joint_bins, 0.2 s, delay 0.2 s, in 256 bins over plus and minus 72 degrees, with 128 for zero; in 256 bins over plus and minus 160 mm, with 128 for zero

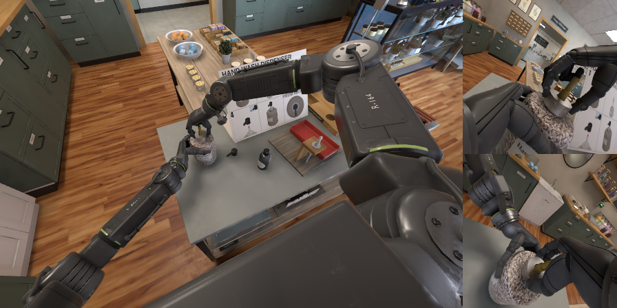R joints 95 39 -115 90 109 -34 -25, 560 -115 1003, 0 -3 -100, 45 89 -3, 34, tips 14 16 104, 20 64 105, 4 62 105, -9 36 47, -18 35 43. L joints 34 16 -65 82 -27 -17 147, 560 -108 958, 20 -94 -26, -98 -21 0, 81, tips 13 14 101, 17 -89 103, 3 -89 104, -11 -87 103, -24 -87 87. Torso joints 821. Base. Head -25 54. Camera 120 -32 1481, 53 -25 -81, -42 -91 0

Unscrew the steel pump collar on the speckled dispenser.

126 119 131 111 132 106 100 62 127 127 130 128 128 129 128 128 128 128 128 128 128 128 128 128 128 128 128 128 128 128 239 128 128 128 128 128 128 128 128 128 128 128 128 128 128 128 128 128 128 128 128 128
